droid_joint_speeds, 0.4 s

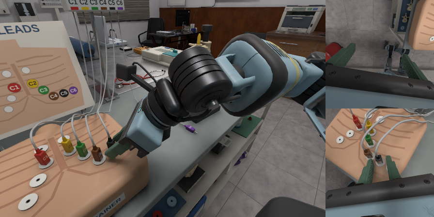R joints 138 52 -83 134 -98 59 -142, 465 -83 103, 44 55 -71, 78 -63 0, 30. L joints 25 135 41 95 138 -105 33, 410 336 287, 0 0 -100, 0 -100 0, 110. Torso joints 267. Base. Head -32 33. Camera 231 -48 336, 70 -45 -55, -54 -84 0

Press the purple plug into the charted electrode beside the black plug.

[0.12, 0.10, 0.09, -0.01, 0.30, 0.16, -0.10, 0.73, 0.00, 0.00, 0.00, 0.00, 0.00, 0.00, 0.00, 0.00, 0.000, 0.000, 0.000, 0.000, 0.00, 0.00]
